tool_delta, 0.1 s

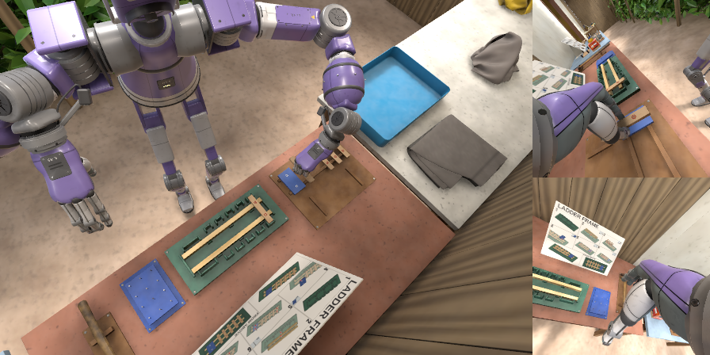R -291 588 222, 0 100 0, 42 0 -91, 96, tips 15 -12 123, 21 106 124, 4 106 125, -13 107 122. L 184 884 449, 0 100 0, 76 0 64, 6, tips 15 -31 124, 16 -60 125, 7 -45 64, -10 -42 58. Base. Camera 1770, 7 90 42, 100 -8 0

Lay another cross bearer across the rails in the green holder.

R500500500 L497445500500500500494t500493498i501506498m500500500r500501501 B500500500
